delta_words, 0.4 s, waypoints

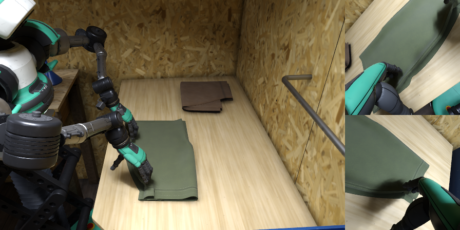R -158 700 727, -31 95 1, 95 31 -2, 96, tips 15 -13 123, 21 106 124, 4 106 126, -13 107 121, -29 104 102. L -235 716 970, -30 95 1, -95 -30 2, 96, tips 15 12 123, 21 -106 124, 4 -106 125, -13 -107 122, -27 -102 103. Base. Camera 773, -1 54 84, 100 2 0

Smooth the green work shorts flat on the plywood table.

R right 42 down 7 near 30 tipaway 0t500500501i500500500m500500500r500500500l500500500 L right 19 down 5 near 37 tipaway 0 close 1t500500500i500500500m500500500r500500500l500498499 B500500500
